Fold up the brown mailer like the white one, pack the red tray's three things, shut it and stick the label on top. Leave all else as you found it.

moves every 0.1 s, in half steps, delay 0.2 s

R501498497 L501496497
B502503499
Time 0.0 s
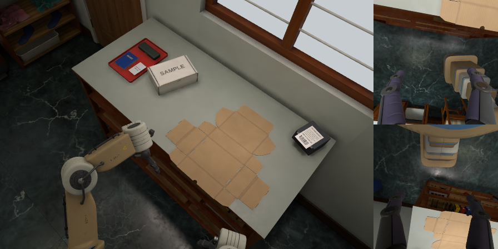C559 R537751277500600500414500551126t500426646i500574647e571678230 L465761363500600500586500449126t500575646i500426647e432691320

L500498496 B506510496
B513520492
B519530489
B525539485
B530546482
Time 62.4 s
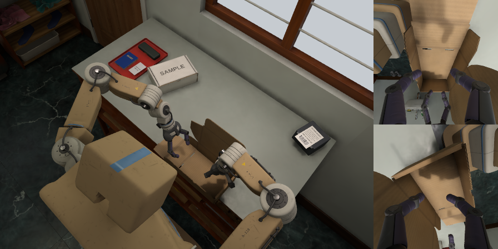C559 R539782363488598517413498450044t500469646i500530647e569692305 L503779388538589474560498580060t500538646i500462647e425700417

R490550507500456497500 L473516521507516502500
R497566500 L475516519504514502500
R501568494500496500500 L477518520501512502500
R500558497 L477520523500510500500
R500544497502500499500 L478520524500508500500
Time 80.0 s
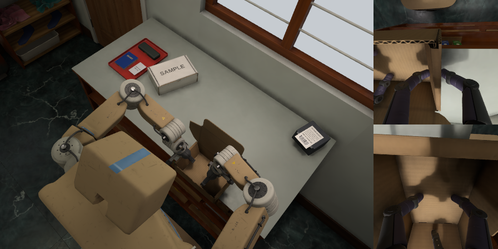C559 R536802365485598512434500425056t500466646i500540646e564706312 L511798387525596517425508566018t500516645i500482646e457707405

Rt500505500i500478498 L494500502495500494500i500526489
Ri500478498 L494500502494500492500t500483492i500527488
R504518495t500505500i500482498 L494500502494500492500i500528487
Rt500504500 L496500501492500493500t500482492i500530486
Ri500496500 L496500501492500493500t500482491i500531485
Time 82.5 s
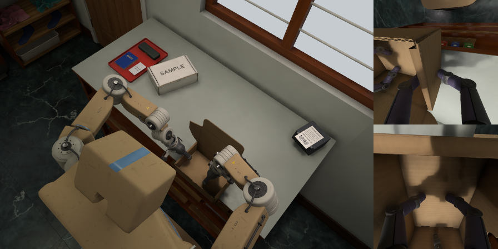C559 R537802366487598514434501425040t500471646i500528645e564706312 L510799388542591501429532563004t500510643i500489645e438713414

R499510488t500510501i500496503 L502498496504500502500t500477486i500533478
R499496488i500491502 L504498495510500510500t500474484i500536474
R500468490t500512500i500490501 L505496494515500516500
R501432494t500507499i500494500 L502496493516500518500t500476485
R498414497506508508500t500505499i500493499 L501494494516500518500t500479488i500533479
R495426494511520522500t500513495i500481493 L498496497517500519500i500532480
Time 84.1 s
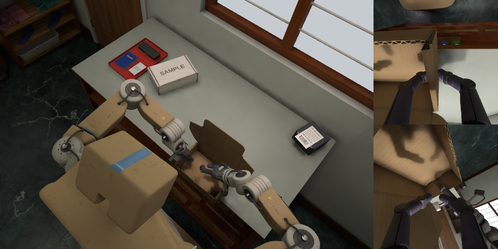C559 R531776369449566555414454477013t500485646i500515646e588716281 L510799387524596517425507566004t500510644i500490645e456707405

R477496565485532557500
R470496566487530552500
R458494564488524544500
R446492564493516533500
R432492566495510526500
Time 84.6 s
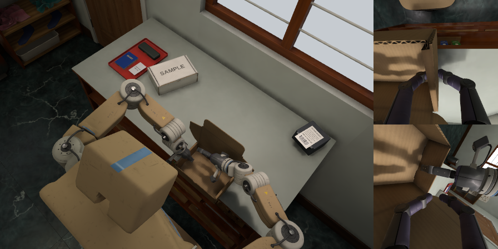C559 R524775386438547563443418505013t500485646i500515646e581729288 L510799387524596517425507566004t500510644i500490645e456707405

R419492572495508524500e437524568
R434500555498506517500e446518554
R465514527499504508500
R491522504 L499498498
R499520496 L500502497
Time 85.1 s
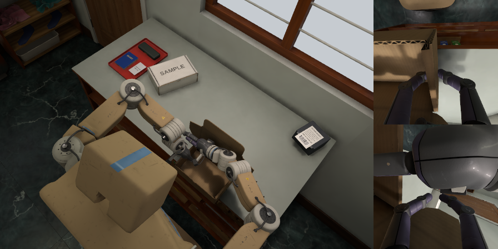C559 R509775401434538565460409512013t500485646i500515646e569735301 L510799387524596517425507566004t500510644i500490645e456708405

R499516496 L499504498
R498514497 L498506497t500485493i500518492
R499514498 L499508498t500482491i500523489
R499514498 L499510498t500479489i500527486
R499520498 L500512497t500477486i500531482
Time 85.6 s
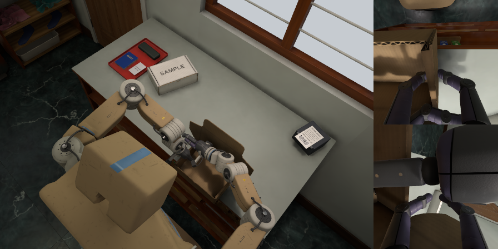C559 R509780401434538565460409512011t500487645i500515646e567738301 L510799387524595517425507566003t500510644i500490644e456708405

R497524500t500495501 Lt500474484i500535478
R497524500t500492502 L499510496t500472482i500538475
Rt500490503
R498520497t500487504 Lt500473483
Rt500485504
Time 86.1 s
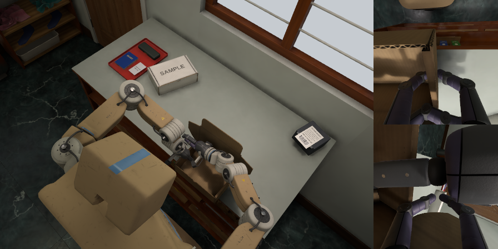C559 R509781401435539565458410512005t500493643i500515646e567738302 L510799388524595518425507566002t500508643i500490644e456708405

Rt500484504
Rt500483504
Rt500482504
Rt500482503
R499516498t500482503 L499506496e505498496
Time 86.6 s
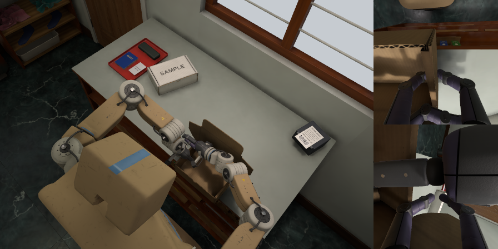C559 R509781401436540565458410513009t500489645i500515646e567737302 L510799388524595517425507566002t500508643i500489644e456709405

R499504498t500482503 L499500496
R499486498t500483503 L499498496
R500464497
R512456483506498498500 L499498496
R534472462508494487500t500507499
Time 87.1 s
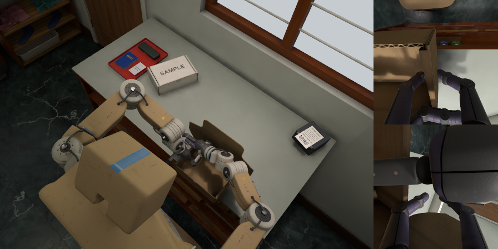C559 R509778401435539565459410513026t500472648i500515646e568736302 L510799388524596517425507566002t500508643i500489645e456707405

R560492437507492480500t500513498 Li500539473
R581502415506492475500t500512498e567468429 Lt500475485i500537476
R584502409505486466500 Lt500475484i500537475
R570498414502478453500 Lt500473483i500539473
R551496426499472443500
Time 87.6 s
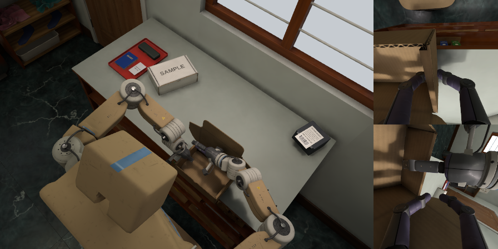C559 R524775385440548564442419506015t500483646i500515646e582728288 L510799387524596517425507566003t500508643i500489645e456707405

R541496431498470438500 Lt500478487i500533480
R533494435497468437500 Lt500483492i500526487
R524494436497468437500 Lt500489495i500518492
R517496449498476448500 Lt500487494i500520491
R508498474498488474500 Lt500484491i500525487
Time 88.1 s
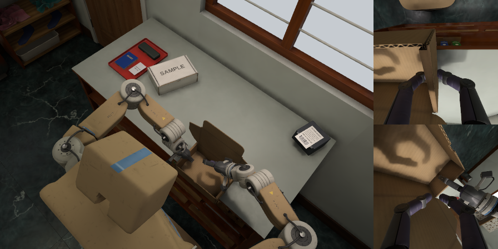C559 R536775367458576550410459486014t500484646i500515646e587709283 L510799387524596517425507566004t500509644i500489645e457707405

R501498492 Lt500481490i500529484
Lt500478487i500533480
Lt500476485i500536476
Lt500473482i500540472
R498496497500496497500t500495499i500506500 L497500500
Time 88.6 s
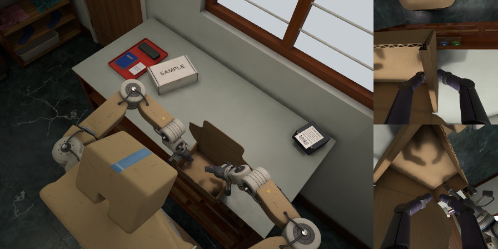C559 R537775364464580547407469482014t500484646i500515646e587706283 L510799387524596517425507566003t500508643i500489645e457707405

R503492485499478483500t500485499i500516500e494472509 L495500506t500474483
R511488472496458468500t500486500e488450517 L489498516
R517484459495446461500e485440514 L480498530
R524486452494444459500 L473500541t500479488i500534479
R530484447496444458500 L467498555i500533480
R532488443494446459500 L464498562500502500500t500477486i500537476
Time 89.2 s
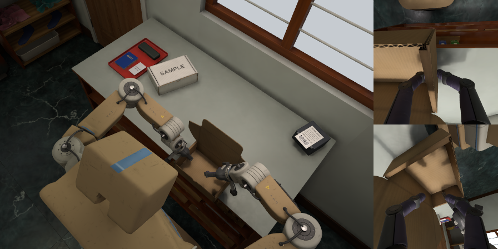C559 R540773358470588536412489455043t500469646i500530646e585695285 L508799391524596517426507566003t500508643i500489645e452707408

R536490438495456466500 L462500569t500474483i500540472
R542492433499470476500 L459500574t500477486i500537476
R552494423502484486500 L457498576t500474484i500540472e439496522
R559494415504494495500 L457498576502502499500e441492518
R568494408504500499500e530508384 L462498569t500476485i500538475
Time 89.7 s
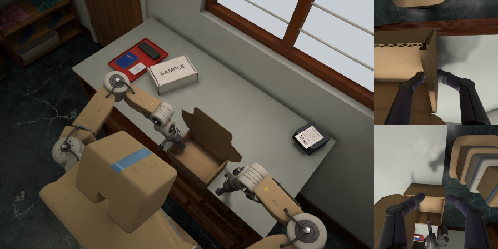C559 R551772342486596526434510425045t500469646i500530646e587687276 L499799408525596516426508567003t500508643i500489645e436706415

R574494403504502502500 L464498565t500481490i500531482
R580494397506500501500 L469498559501500502500t500478487i500535478
R578498398504500499500 L471500547t500483491i500529484
R551498431503500500500 L478500537t500484491i500527485
R518498474 L485500524500500500500t500489495i500520491
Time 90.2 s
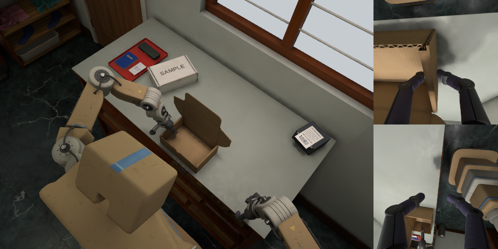C559 R570770317486594531435514425045t500469646i500531646e591693241 L490799425525596516427507568003t500508643i500489645e424705417

L491500514t500490495i500519491
Lt500487493i500524488
Lt500483491i500528485
R497496500 Lt500480489i500532481
Lt500478487i500536477
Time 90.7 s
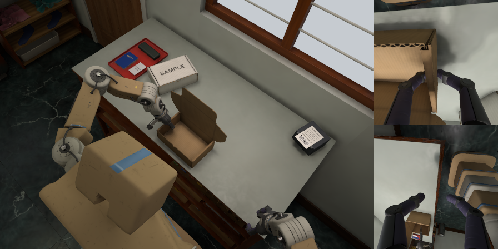C559 R574771311485594531435515425045t500469646i500531646e591694237 L488799430525596516427507568003t500508643i500488645e422705417

Lt500475484i500539473
R498496501 Lt500474483i500541471
hold
hold
R497496500
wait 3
R499498498e500490507 L498500497e504502499
Re502488509 Le507498502
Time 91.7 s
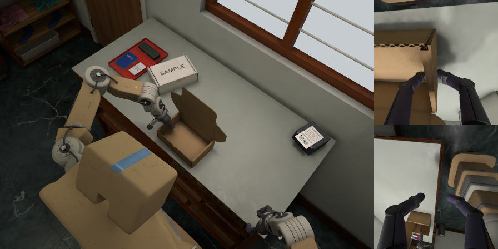C559 R574770312486594531435515425045t500469646i500531646e591694237 L488799430525596516427507568002t500508643i500489645e422705417

R497500500e502482509 Le509492498
Re503482510 L499502498t500479488i500535478e512490499
Re504478509 Lt500480489i500534479e513488498
Re504476509 Lt500477486i500537475e513486498
Re503476510 Lt500475484i500541471e512488496
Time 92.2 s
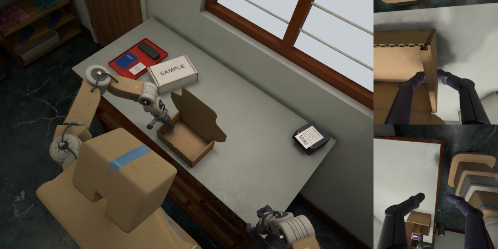C559 R574770312485594531435515425045t500469646i500531646e591689238 L487799430525596516427507568003t500508643i500489645e424703417

R499496498e503480510 L499500498e512490496
Re503478510 Le514488495
Re503478510 Le514488495
Re503484510 Lt500477486i500538474e509492496
L499498498t500476485i500539473
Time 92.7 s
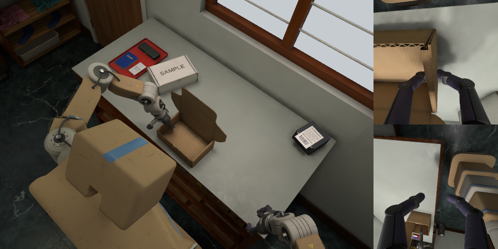C559 R574770312485594531435514425045t500469646i500531646e592683240 L488799430525596516427507568002t500508643i500489645e426699416

R497496500e502494506 Lt500475484i500541471e506498498
hold
hold
Lt500477487i500537475
Lt500475484i500541471
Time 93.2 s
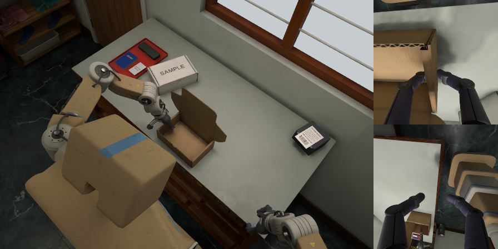C559 R574770312486594531435515425045t500469646i500531646e592682241 L488799430525596516427507568002t500508643i500489645e426698416

hold
Lt500487493i500523488
Lt500500501i500501500
Lt500502500i500498500
Lt500504500i500496500
Lt500512500i500490500
Lt500527501i500475500
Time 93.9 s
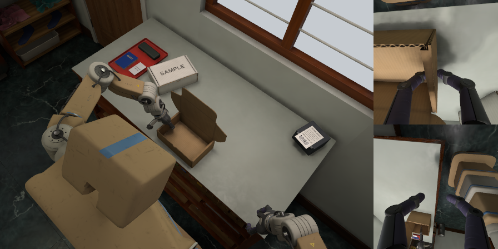C559 R574770312486594531435515425045t500469646i500531646e592682241 L488799430525596516427507568009t500511644i500486646e426698416

Lt500534502i500467501
Lt500536501i500463500
Lt500537501i500463500
Lt500527500i500473499
Lt500515499i500485499
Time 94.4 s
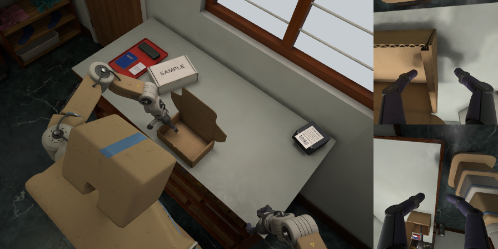C559 R574770312486594531435515425045t500469646i500531646e592682241 L488799429525596516427507568102t500560647i500441647e426698416

hold
hold
hold
hold
hold
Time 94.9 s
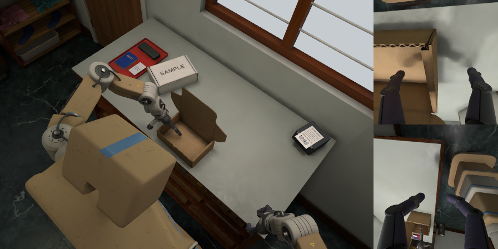C559 R574770312486594531435515425045t500469646i500531646e592682241 L488799430525596516427507568126t500575646i500426646e426698416

L499480498497502500500
L499448498492504499500
L498420501488506497500
L498414501486506498500
L475424514490508500500
L432444536495512504500e447462503
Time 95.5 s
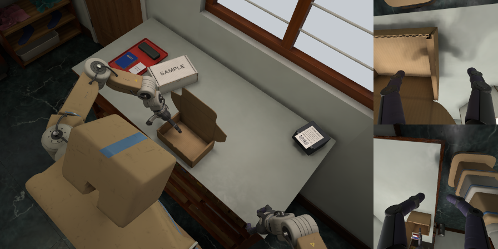C559 R574770312485594531435515425045t500469646i500531646e592682241 L488788429526596510429512570126t500575646i500426646e422691417

L396462549498516504500e424468500
L382472550501516504500
L379476542502514506500
L381480535502514506500
L385484530502516506500
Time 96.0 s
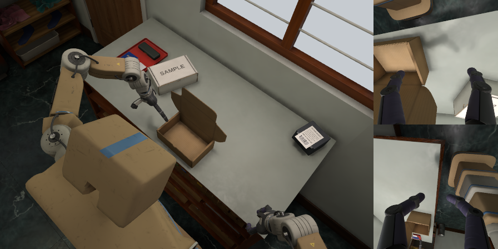C559 R574770312485594531435515425045t500469646i500531646e592682241 L467777439525597504438513577126t500575646i500426646e402684416

L384488526500516507500
L386492522500514507500
L385496517502514506500
L388502508502516506500e443520475
L384508496502516506500
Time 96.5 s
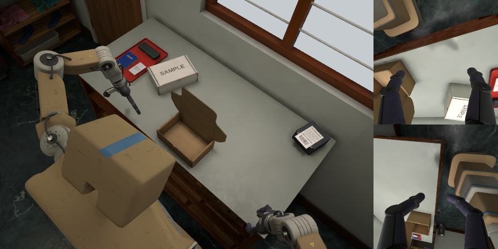C559 R574770312486594531435515425045t500469646i500531646e592682241 L437774446520598502448509585126t500575646i500426646e384684410

L381514485502516506500
L379518476502516506500
L379520474502518509500
L378520472502518509500
R500498497 L381518475502516506500
